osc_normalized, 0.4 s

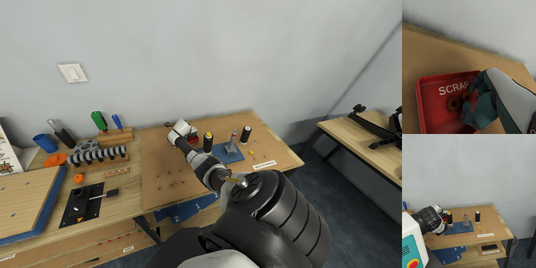R 528 -548 14, 0 -1 -100, 36 -93 1, 11, tips 17 28 107, 18 64 108, 6 44 66, -10 41 59, -21 41 53. Base. Head -51 42. Camera 65 -70 701, 43 -57 -70, -78 -62 3

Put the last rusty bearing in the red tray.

[0.000, 0.000, 0.000, 0.000, 0.000, 0.000, 0.77, 0.000, -0.013, 0.009, -0.003, 0.023, 0.008, 0.000, 0.000, 0.000, 0.000, 0.000, 0.000, 0.000, 0.000, 0.000, 0.000, 0.000, 0.000, 0.000, 0.000]
